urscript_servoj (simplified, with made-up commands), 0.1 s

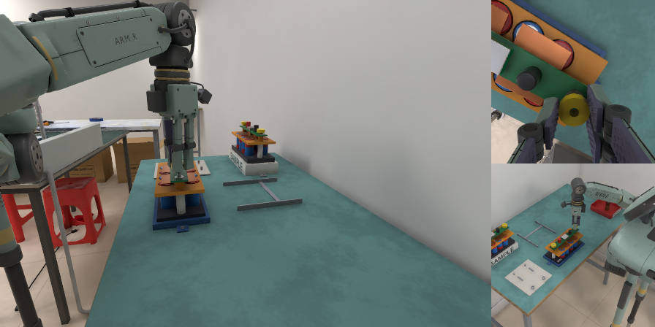R joints 79 105 -58 118 121 -109 -161, 562 -96 140, 0 0 -100, 50 -86 0, 25. Torso joints 518. Camera 550 -599 284, 29 91 -29, 96 -29 2
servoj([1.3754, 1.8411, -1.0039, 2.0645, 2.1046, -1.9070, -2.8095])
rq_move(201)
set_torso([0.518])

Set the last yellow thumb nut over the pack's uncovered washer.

servoj([1.3758, 1.8323, -1.0114, 2.0734, 2.0961, -1.9026, -2.8065])
rq_move(213)
